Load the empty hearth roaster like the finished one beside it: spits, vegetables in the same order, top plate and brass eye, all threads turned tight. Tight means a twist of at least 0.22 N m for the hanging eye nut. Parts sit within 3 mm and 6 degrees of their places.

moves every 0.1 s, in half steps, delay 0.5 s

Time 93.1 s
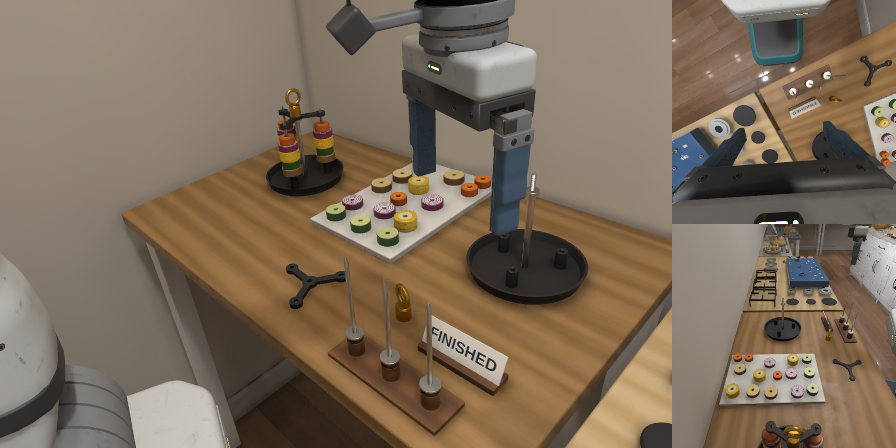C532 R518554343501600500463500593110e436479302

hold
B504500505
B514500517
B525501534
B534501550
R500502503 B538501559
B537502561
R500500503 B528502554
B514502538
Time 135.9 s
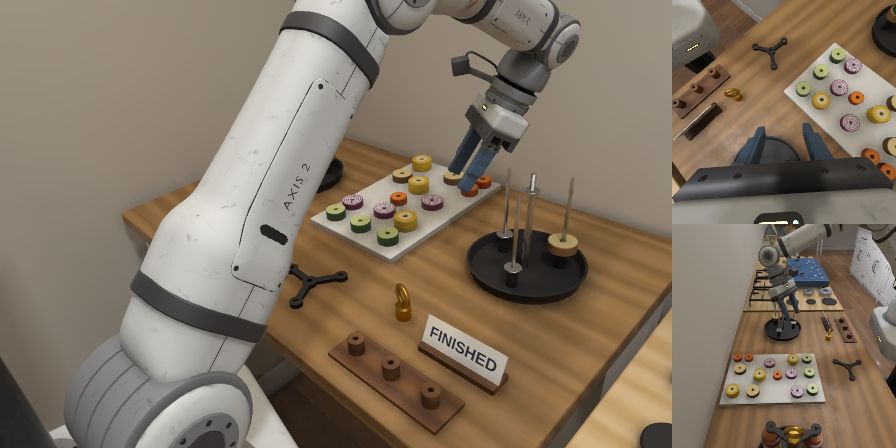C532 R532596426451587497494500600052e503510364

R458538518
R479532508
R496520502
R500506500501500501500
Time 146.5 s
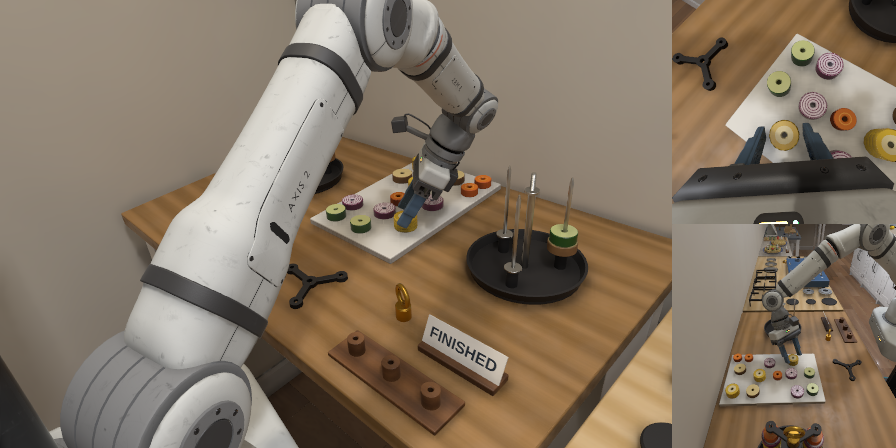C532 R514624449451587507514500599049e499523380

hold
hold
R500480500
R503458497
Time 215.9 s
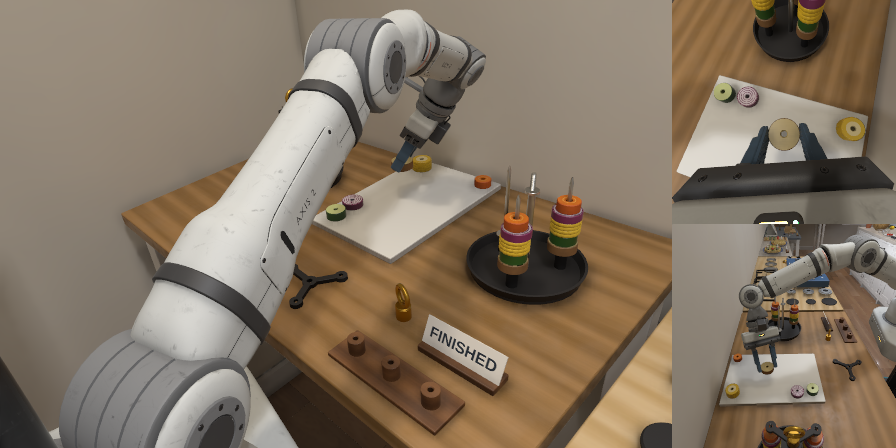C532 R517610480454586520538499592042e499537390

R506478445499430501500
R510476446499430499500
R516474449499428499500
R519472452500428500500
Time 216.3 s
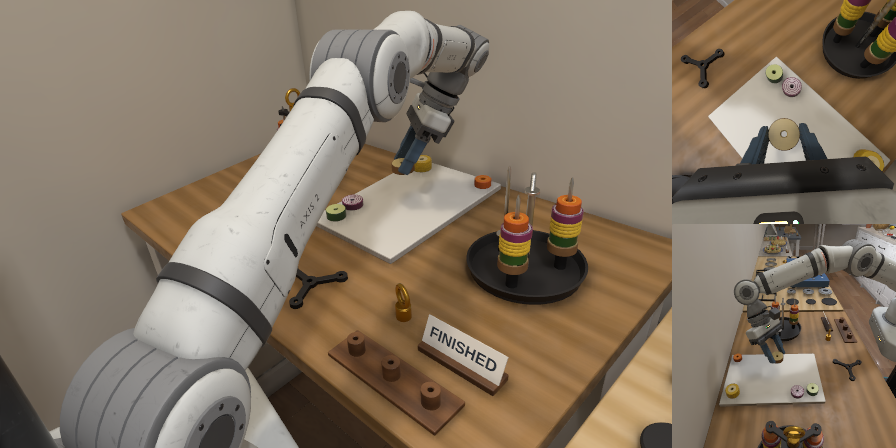C532 R516606466451587492483499598042e499540391

R525472454499430501500
R529470456500430500500
R532470458499430499500
R535470461499430499500
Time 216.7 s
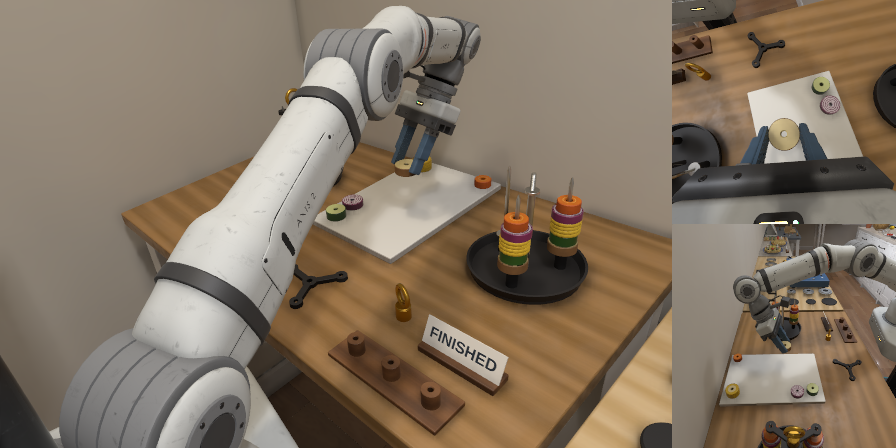C532 R517602456459587472443499582042e497539392

R537472464500428500500
R540476467500428500500
R542478468500430500500
R545480471500430500500
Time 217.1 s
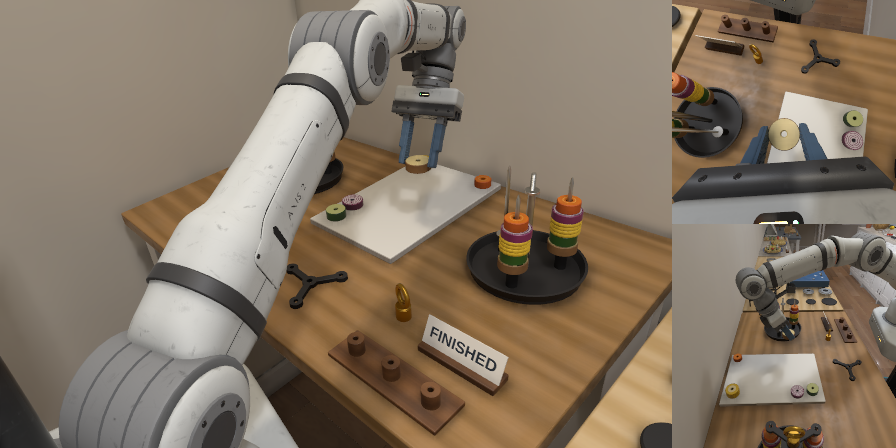C532 R522596447478587456410499544042e493533390

R549480472500430500500
R550482473500430500500
R553484473500430500500
R556482471501432499500
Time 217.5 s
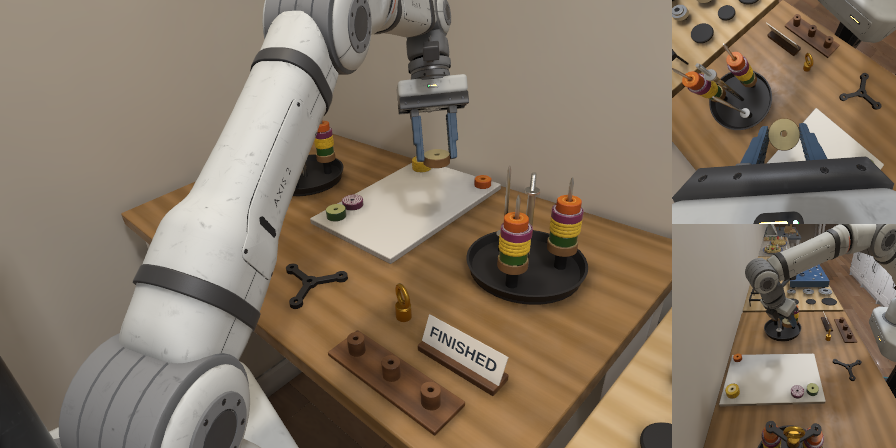C532 R531590438506587450401500489042e488520384

R560480466501442499500
R560482466500454500500
R548496474500472500500
R529508484500486500500
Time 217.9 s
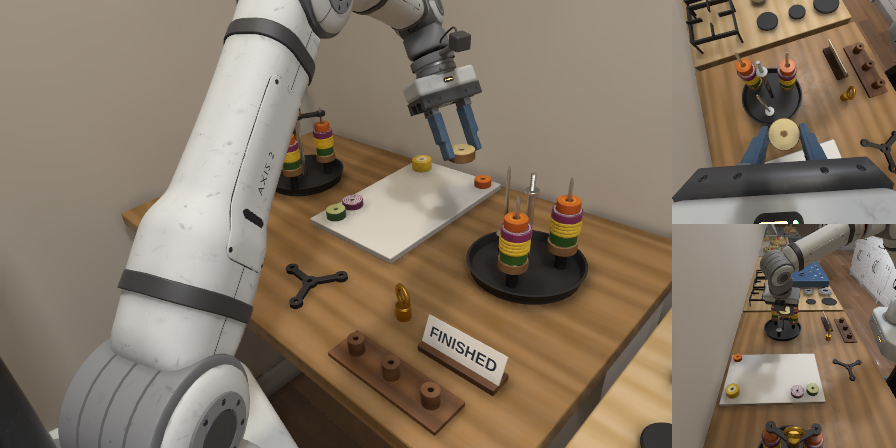C532 R540587433526587457415500448042e485511377

R513508493
hold
R500500500500500500500
hold
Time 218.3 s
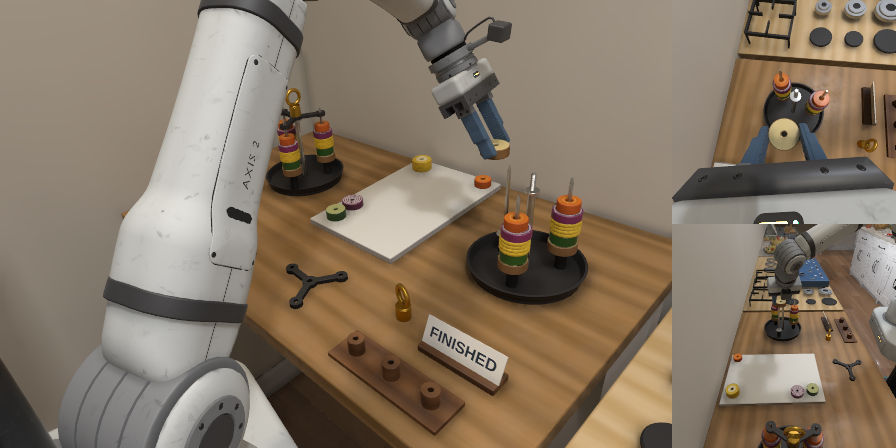C532 R552583427542587472443501418042e484502367

hold
hold
hold
R500514500
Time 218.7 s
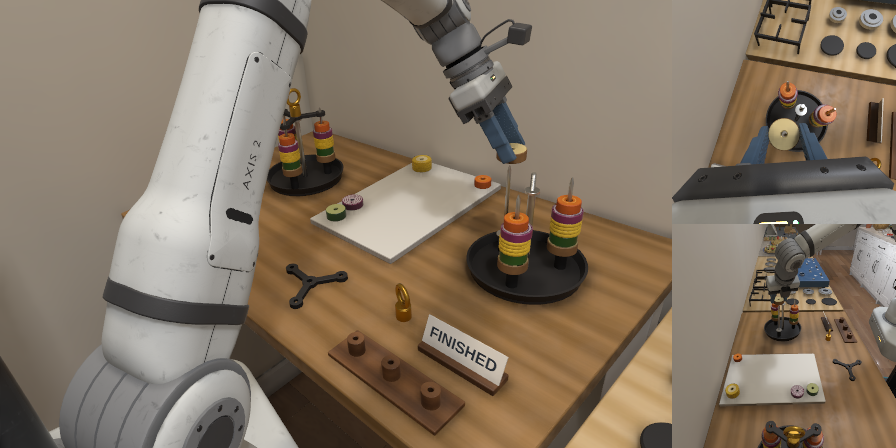C532 R556584424543587475449501414042e485501365

R497530500
R497546500
R499556501
R500574500
R500590500
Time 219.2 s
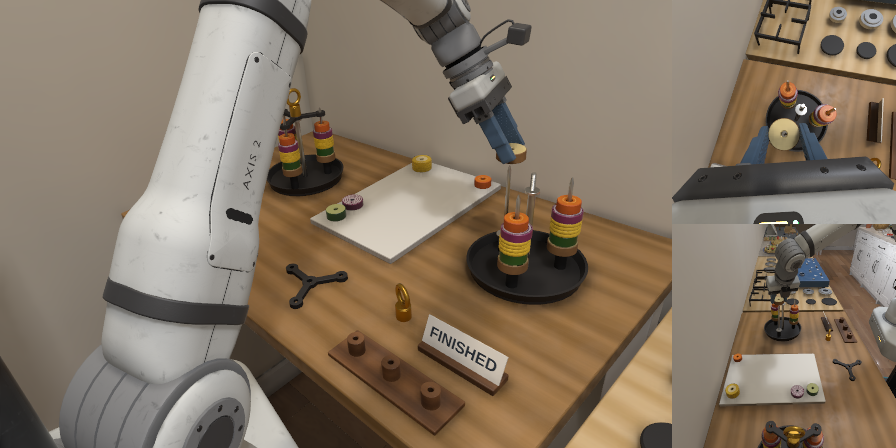C532 R556584425543587475449501414042e485501365

R500596500
R500588500
R499568499
R499546499
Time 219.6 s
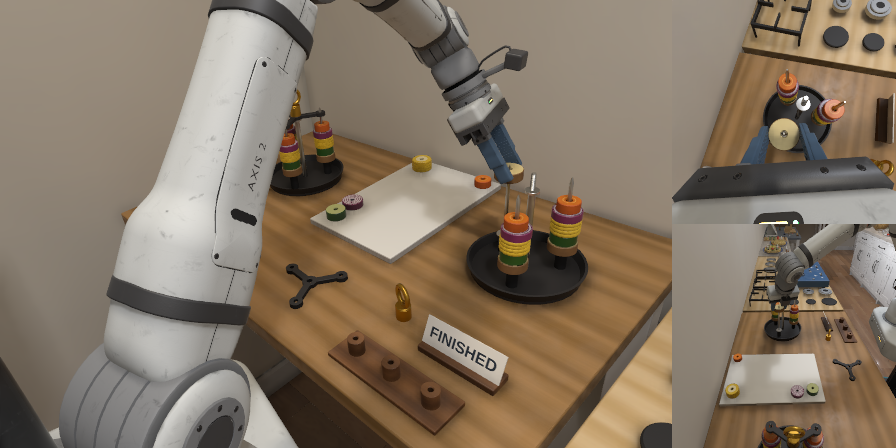C532 R556595425543586475449500414042e487503367

R500526500
R500512500500500500510
R500504500
hold
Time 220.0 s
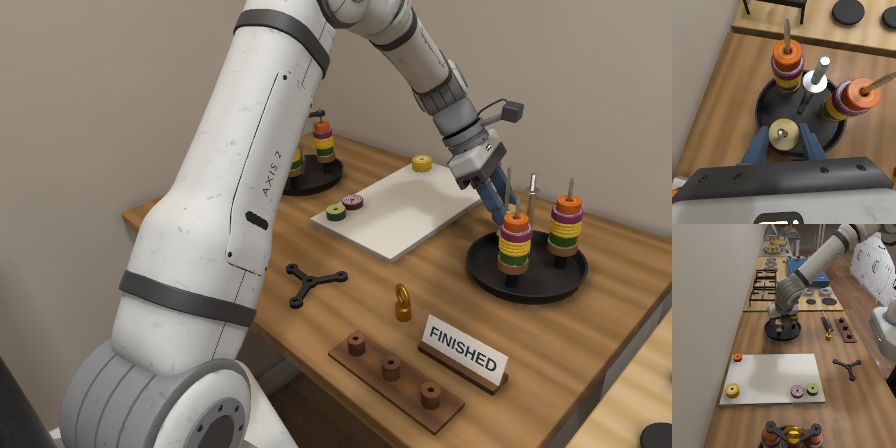C532 R556613425543586474449500414042e490510373

hold
hold
hold
R490484504
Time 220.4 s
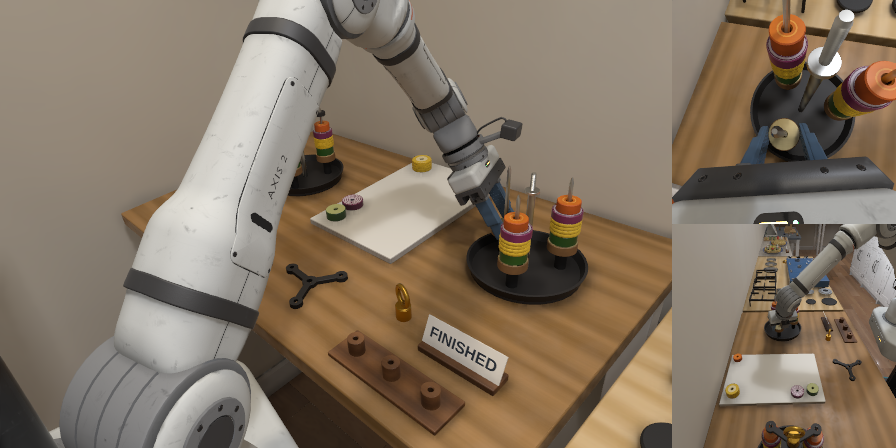C532 R556619425543586474449500414045e492513375

R476470513
R451460528500494500500
R429464540500488500500
R412480549500474500500
R402500553500464500500
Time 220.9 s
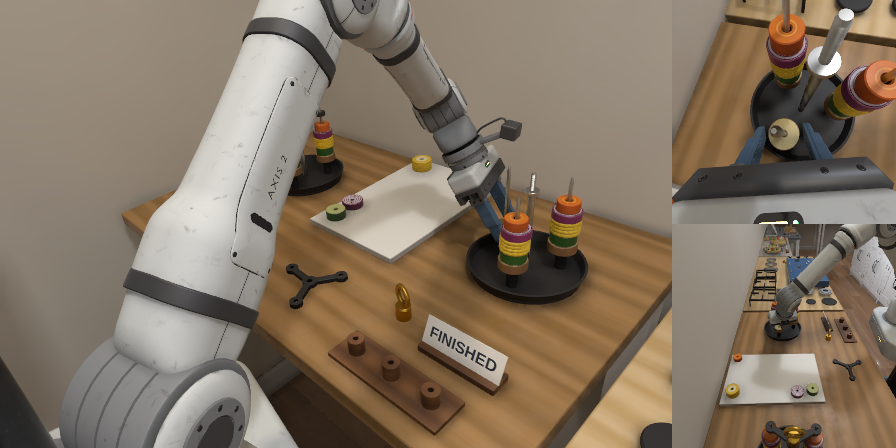C532 R556619425543586474449500414052e492513375

R399510556500456500500
R399512556500454500500
R399508556501454501500
R399506556501454501500
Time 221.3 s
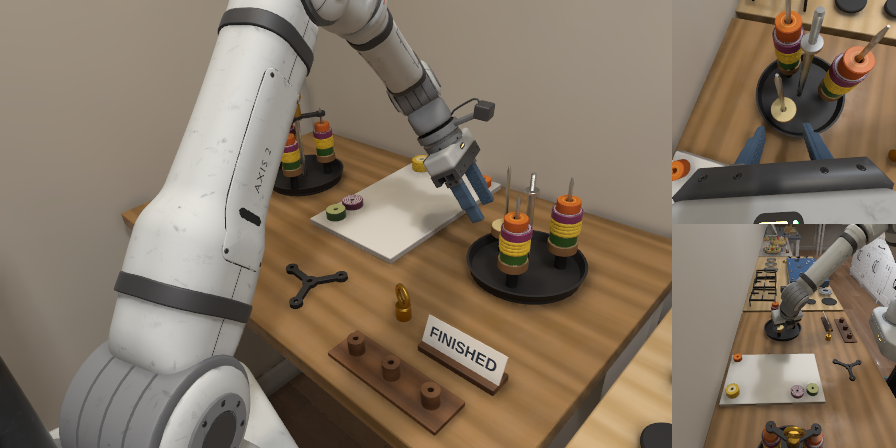C532 R542611433546586479457501410052e483508375

R398504557499454501500
R398504557499454501500
R399502556501454501500
R402502553501458501500
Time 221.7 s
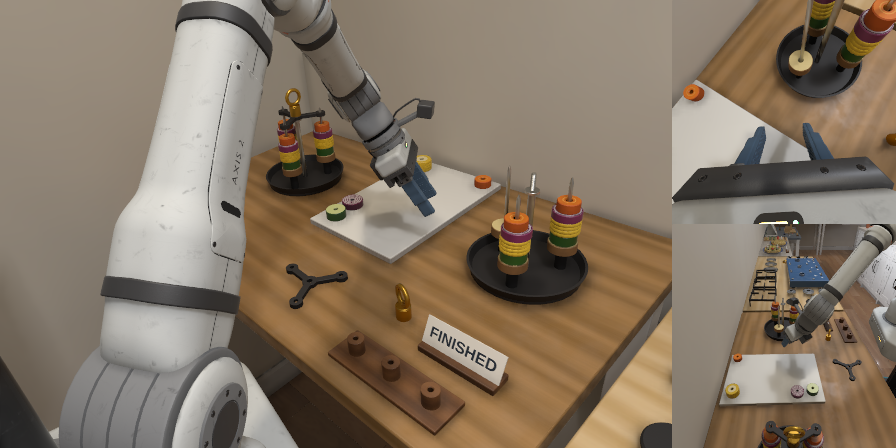C532 R524613443550586492483500401052e474506376

R410502547500468500500
R426506540500478500500
R452516526
R478522512501496501500
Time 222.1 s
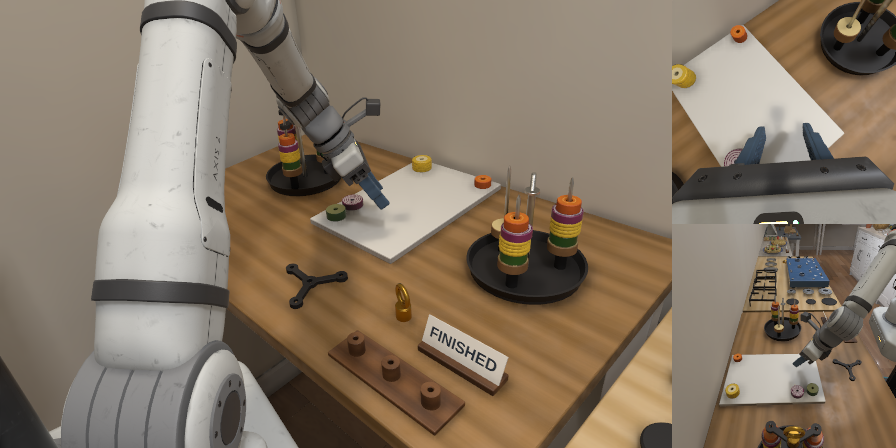C532 R503614455550586508516500401052e464505378

R493516504
hold
R500500500
hold
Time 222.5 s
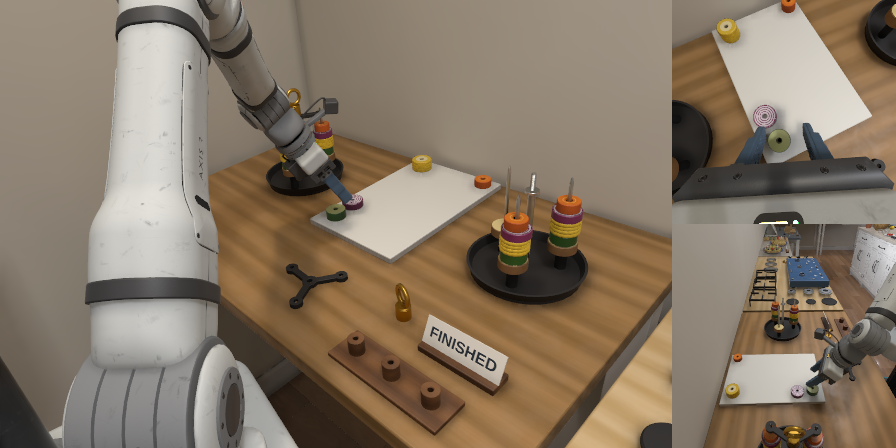C532 R486615464547586518536500407052e456506380

hold
hold
hold
R500518500
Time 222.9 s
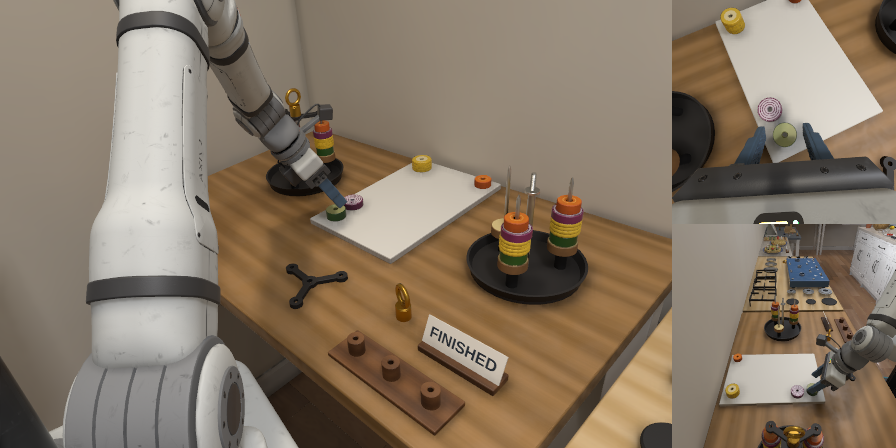C532 R484617465547586519537501407052e455508382

R500536500500500500496
R500542500
R500532500
R500520497500500500496
R500510500500500500496
R500502500500500500496
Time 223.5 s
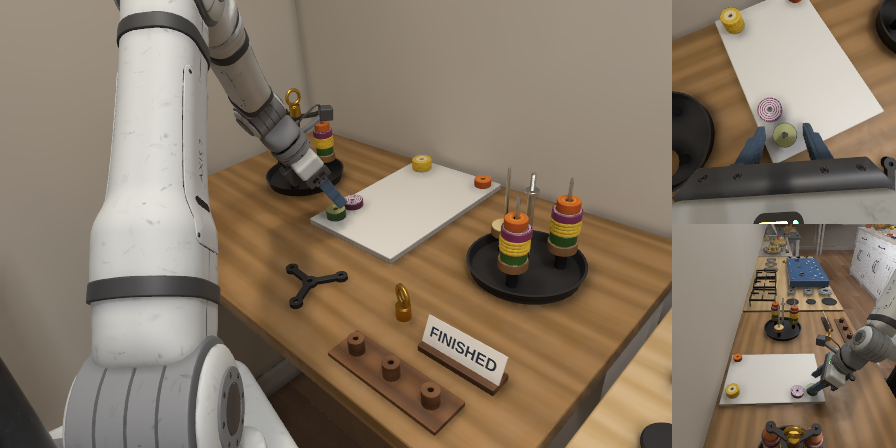C532 R484619465547586519537501407052e455508382

R500500500500500500496
R500498500500500500496
R500500500500498500496
R500500500500498500496
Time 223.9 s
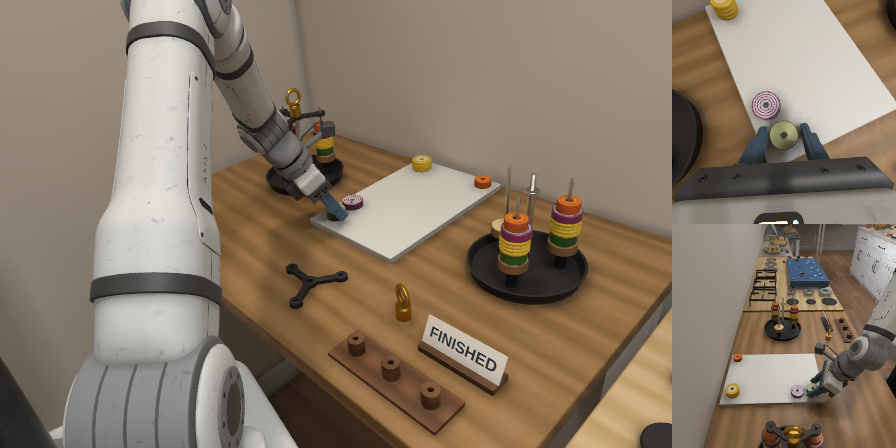C532 R484626465547586519537501407046e455512385

R500500500500500500500
R500500500500502500496
hold
R500496500500500500506
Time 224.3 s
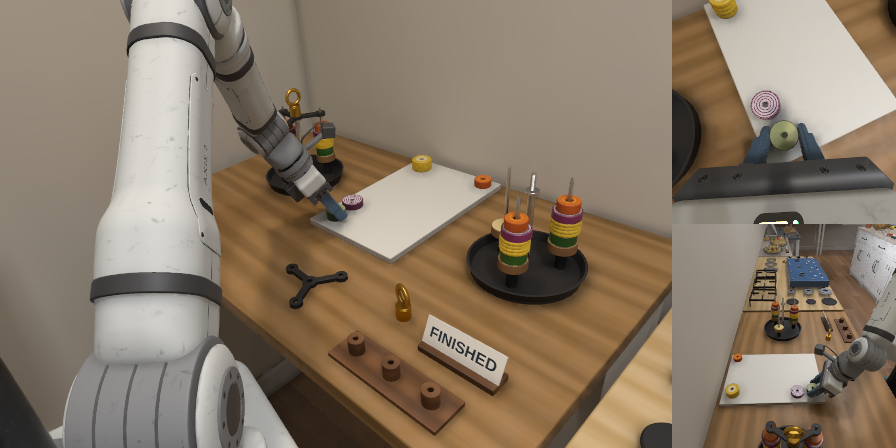C532 R484626465547586519537501407038e455512386

R500482500
R503462497
R514446491500502500500
R534438482500506500500
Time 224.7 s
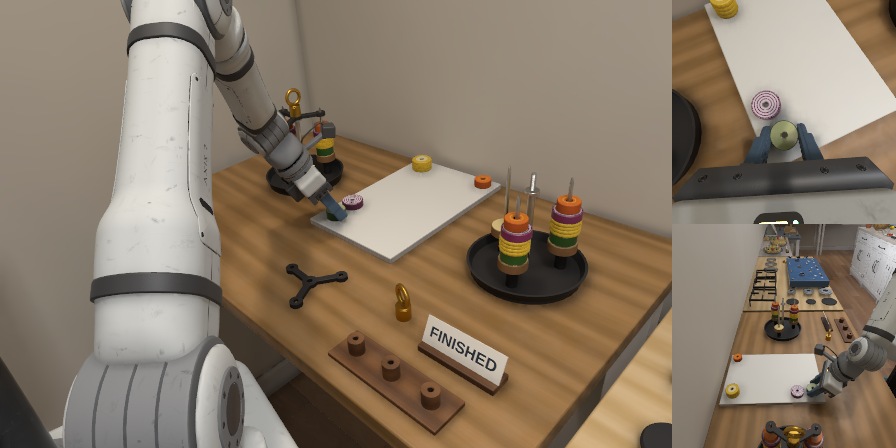C532 R484626465547586519537501407037e455512385

R560440469500516500500
R583442454500528500506
R594444449500536500500
R595446447500540500500
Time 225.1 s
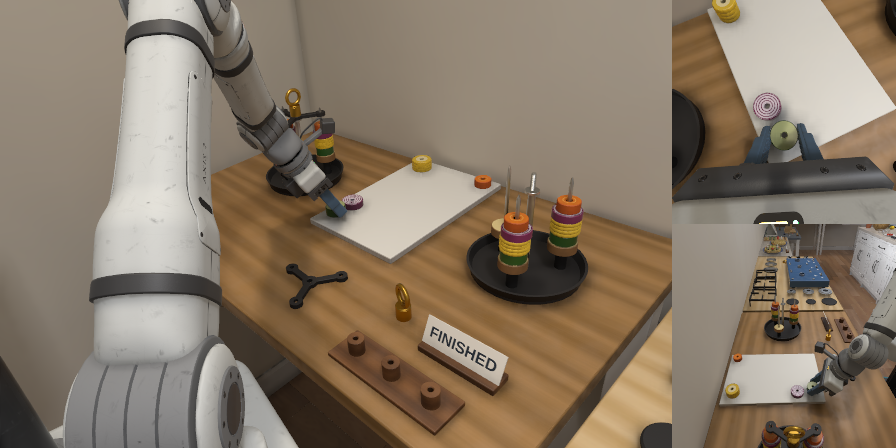C532 R484623465547586519537501407036e455510384

R595448447499542499500
R596448446499542499500
R596450446499542499500
R596452446500542500500
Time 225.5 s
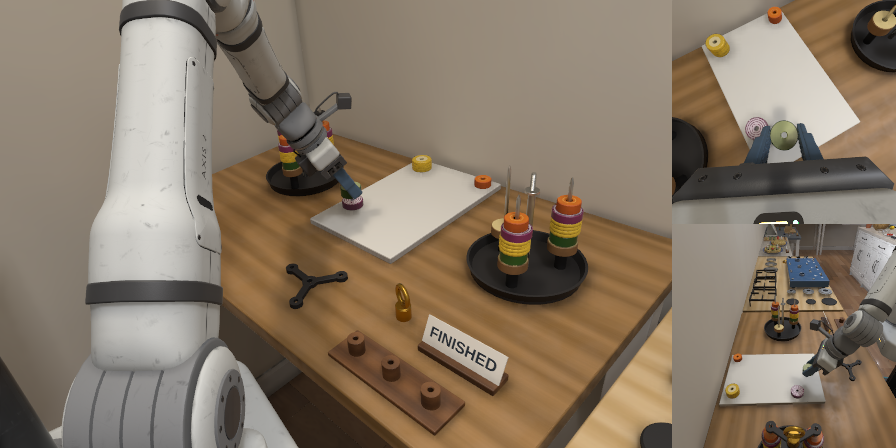C532 R495610459548586514527501404036e460503376

R596454446500542500500
R596454446499542499500
R595456444499540499500
R592460447499536499500
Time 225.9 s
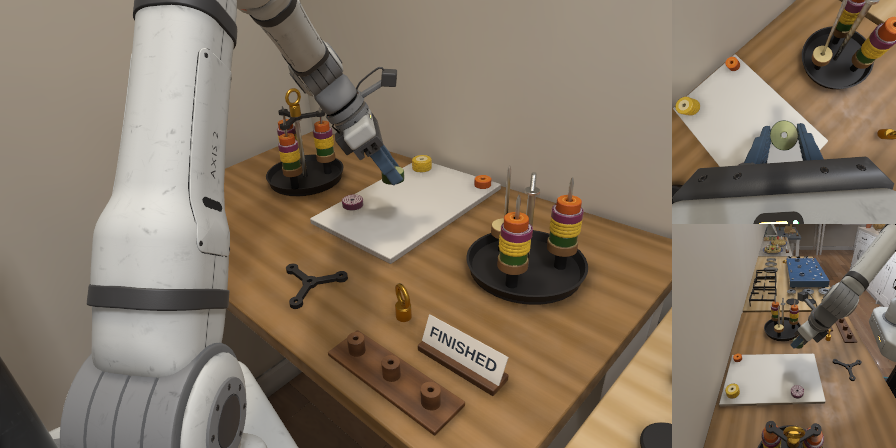C532 R515600448550587500498501400036e467500371

R584468453500526500500
R570478462500518500500
R548494474
R528508485
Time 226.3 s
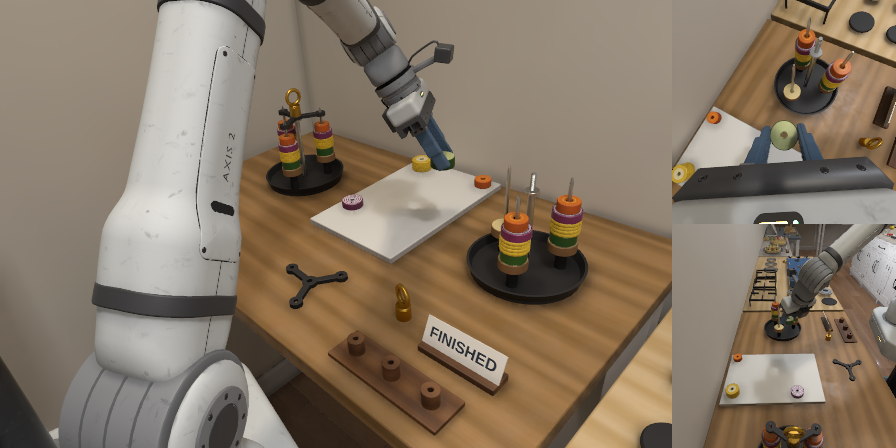C532 R535590436547587485469501405036e476499367

R511510494499500499500
hold
hold
hold
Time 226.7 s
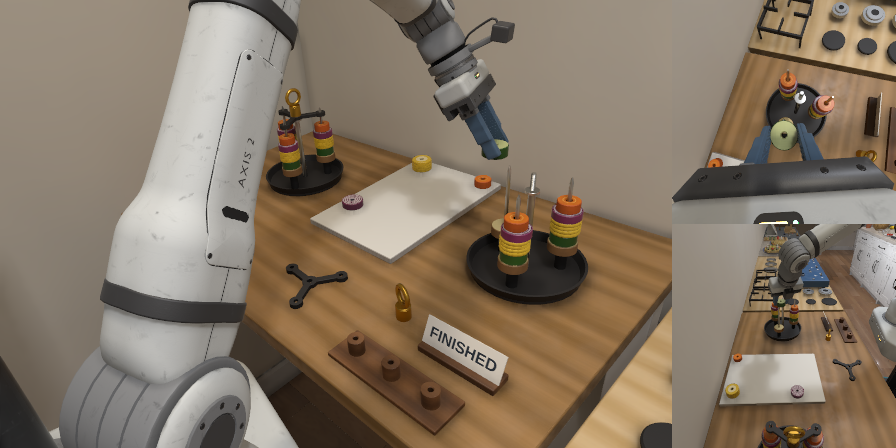C532 R554583426543587475449500414036e485500364

hold
hold
hold
R500514500
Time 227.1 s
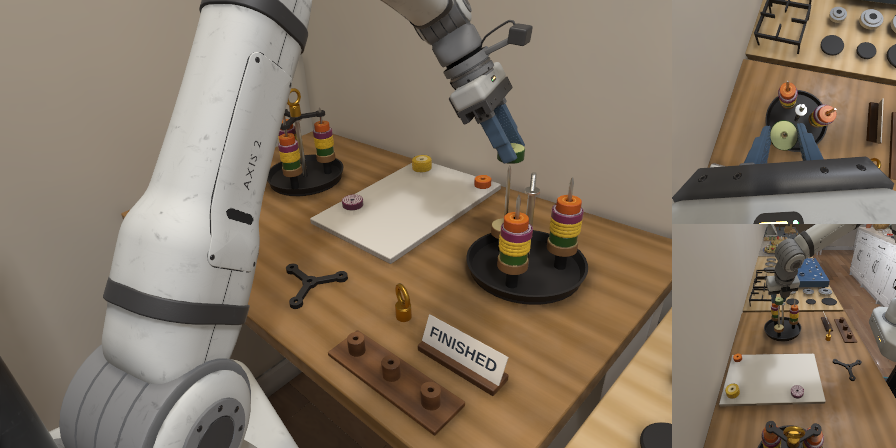C532 R556585424543587475449500414036e485501365

R500528500
R500540500
R500546500
R499564499
R500582500
R500586500
R500578500
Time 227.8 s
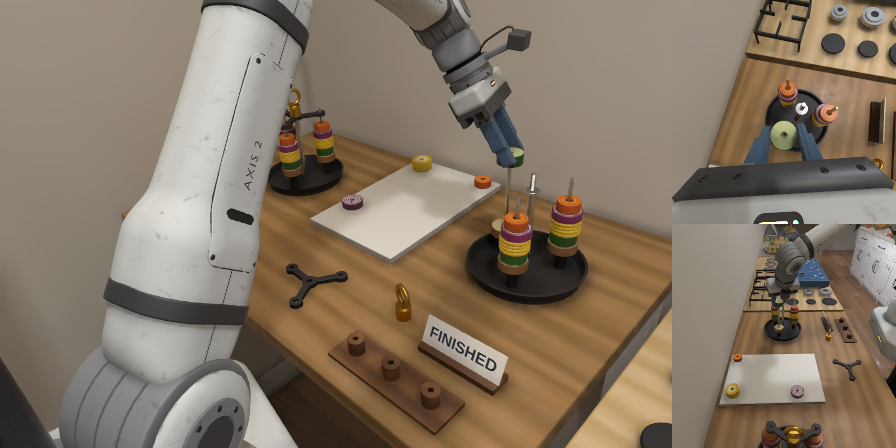C532 R556587424543587475449500414036e486502366

R499558499
R499540499
R500522500
R499510501500500500512
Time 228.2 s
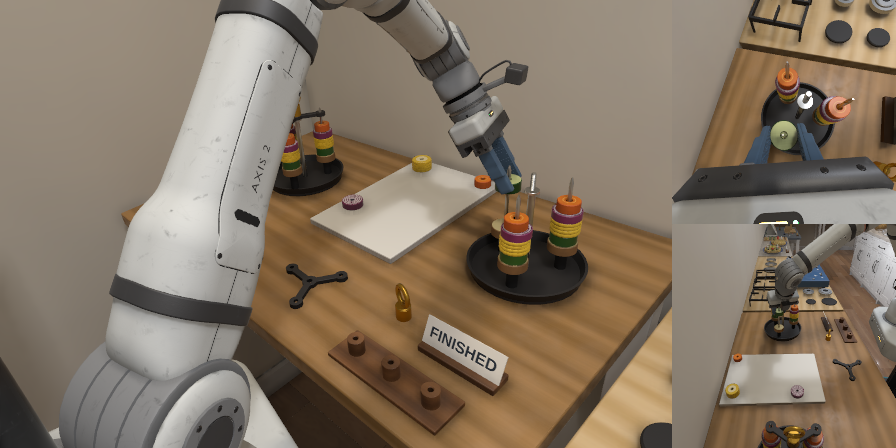C532 R556600425543586474449500414036e488505369

R499504501
hold
hold
hold
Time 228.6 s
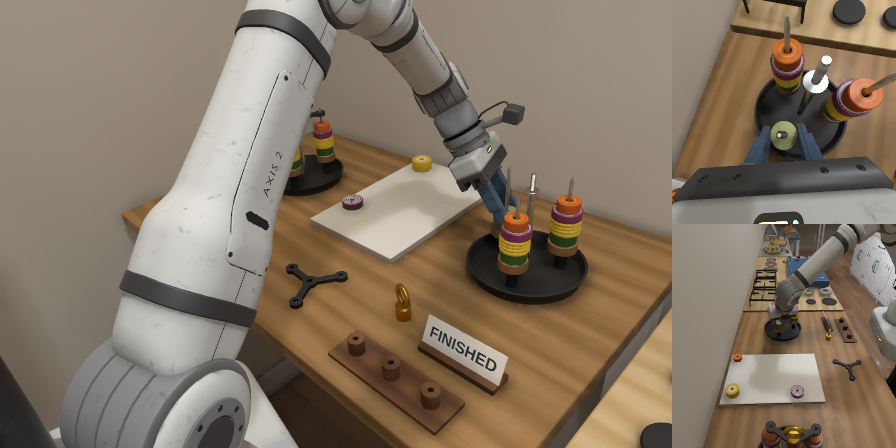C532 R556613424543586474449500414036e491510373

hold
R489482506
R476464519
R466456550501492499500
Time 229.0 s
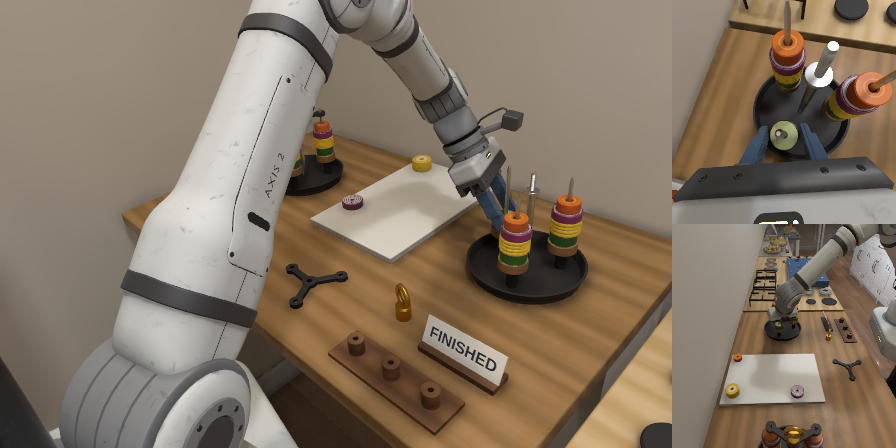C532 R556615425543586474449500414048e491511374

R463464579500480500505
R467482604500464500500
R471498617500452500500
R474508619500446500500
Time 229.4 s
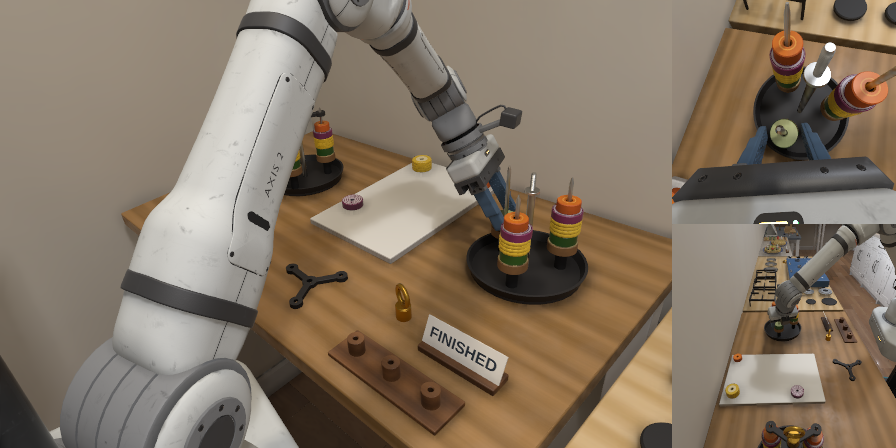C532 R555613426543586474449500414048e490511374

R476514621501444501500
R476516621501442501500
R474514622503442500500
R473514621501442499500
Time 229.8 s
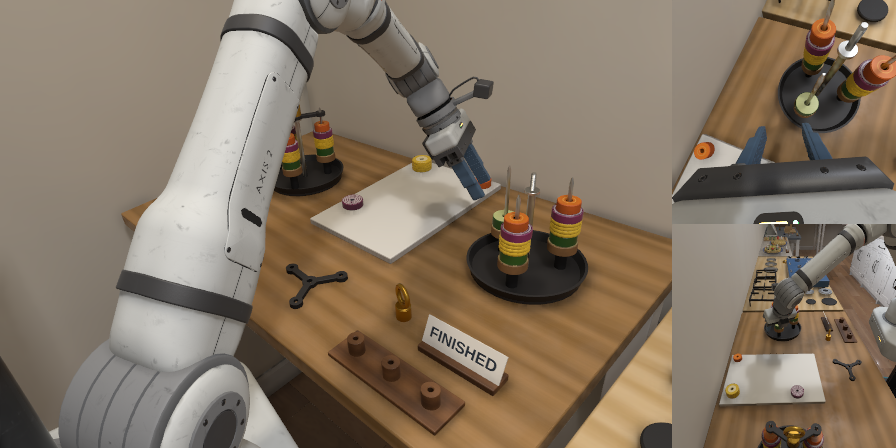C532 R547607446548586485469500405053e484513380

R473514621500442500500
R473514621501442501500
R474512619501444501500
R475512609503456500500
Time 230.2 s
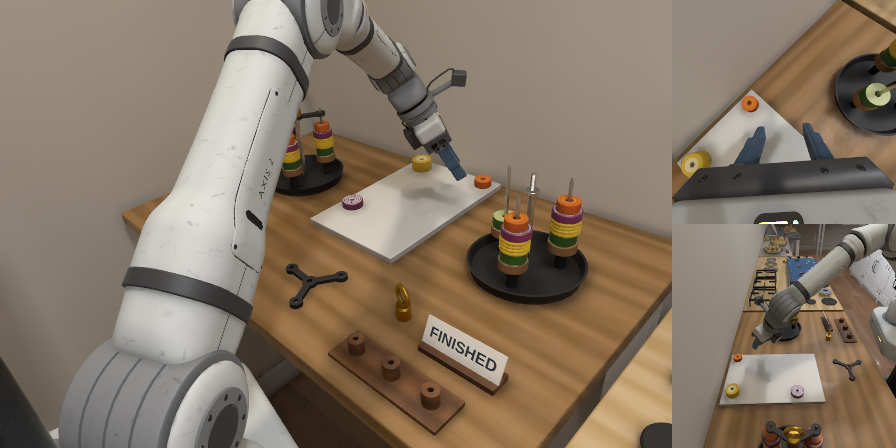C532 R542609467550587502504500400053e483519386

R478516595503470500500
R486524564503482500500
R494528533
R499516510
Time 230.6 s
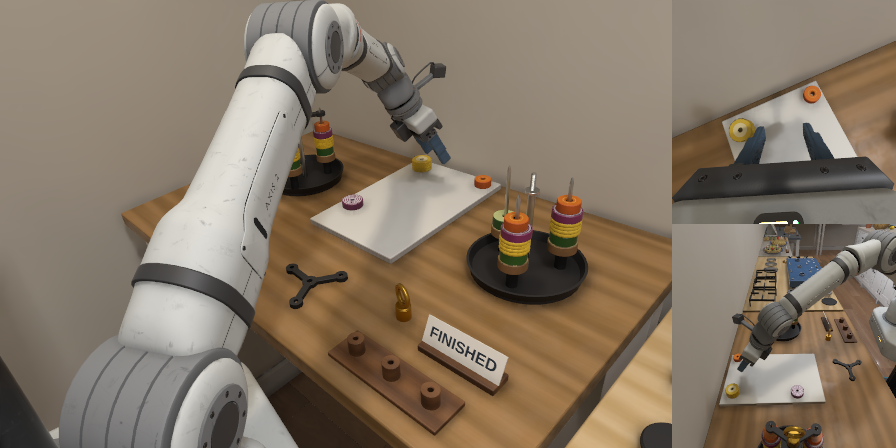C532 R537612492545587521543500410053e482531394

R499506501500500500500
hold
R500500500
hold
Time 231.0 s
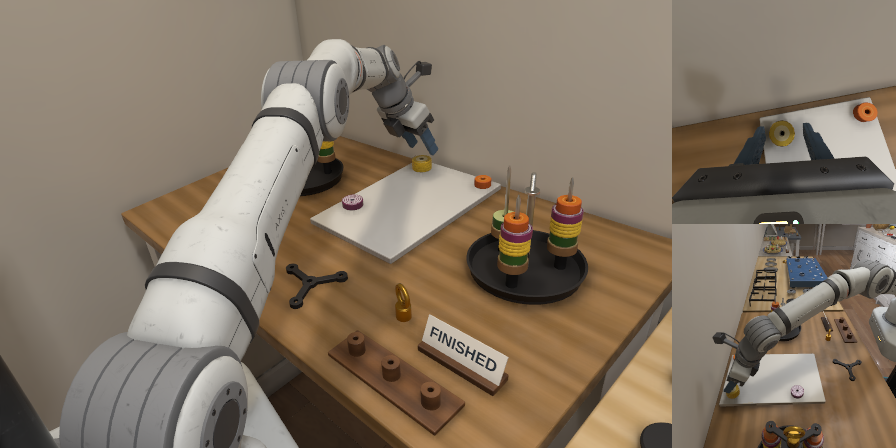C532 R533616508540587530560500420053e482549402

hold
hold
R500518500
R500536500500500500496
